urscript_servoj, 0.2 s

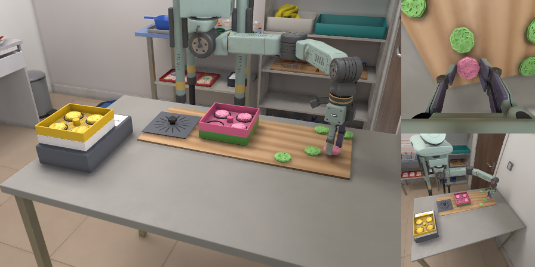R joints -79 94 86 64 89 95 130, 669 470 48, 0 0 -100, -91 42 0, 49. Torso joints 618. Base. Camera 1719 247 656, -86 -16 -49, -17 99 -2
servoj([-1.3756, 1.6319, 1.5007, 1.1184, 1.5454, 1.6585, 2.2616])
rq_move(152)
set_torso([0.618])
set_base([0.000, 0.000, 0.0000])

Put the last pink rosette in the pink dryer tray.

servoj([-1.4330, 1.6555, 1.4740, 1.2949, 1.5143, 1.6852, 2.1863])
rq_move(155)
